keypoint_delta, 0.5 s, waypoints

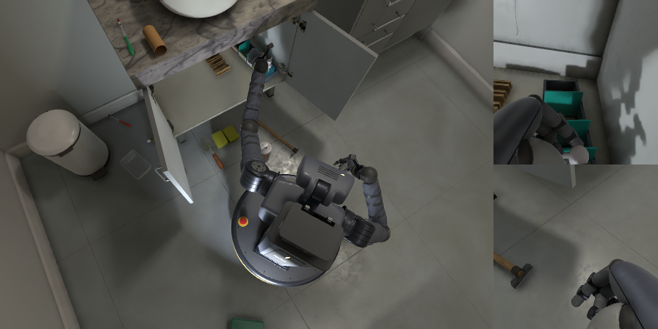R 464 1348 460, -62 78 1, 45 35 82, 22, tips 14 22 124, 15 73 125, 6 44 74, -10 40 66, -21 39 59. L 104 1267 1088, 47 71 53, 75 0 -66, 8, tips 15 -30 124, 16 -61 125, 7 -44 71, -10 -40 63, -21 -39 56. Base. Camera 1621, 1 94 33, 100 -1 0

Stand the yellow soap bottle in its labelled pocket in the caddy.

R501500499501501505497498498t500500500i500500500m500499500r500500500l499500500 L498497498494499506505499496t502488497i502513496m500500494r500499494l500499496 B500500500
